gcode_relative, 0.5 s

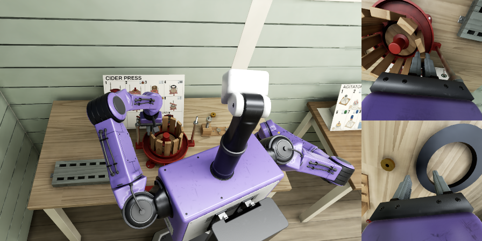R 253 -455 41, 0 0 -100, -97 -26 0, 55. L 492 40 178, 0 0 -100, 33 95 0, 11. Base. Camera -198 320 1198, 53 -34 -78, -43 -90 9

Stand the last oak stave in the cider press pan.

T1 G91 G1 X0.1 Y-0.3 Z-15.3
T2 G91 G1 X0.0 Y0.0 Z0.0 A0.0 B0.0 C0.0 S0.0
